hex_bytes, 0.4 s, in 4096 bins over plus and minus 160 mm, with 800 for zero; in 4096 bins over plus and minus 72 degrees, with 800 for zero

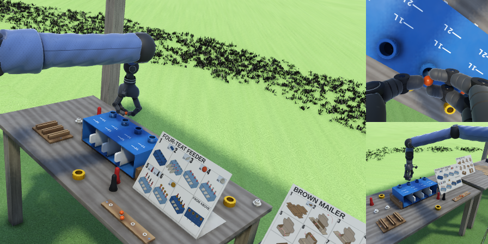R -172 883 1867, -1 100 0, -96 -1 28, 5, tips 0 -17 158, 15 13 160, -15 9 160. Base. Camera 1093, 6 43 90, 99 -14 0

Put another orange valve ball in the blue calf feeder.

76582F7E08087FF81CFFF800800800800800800800800800800800800
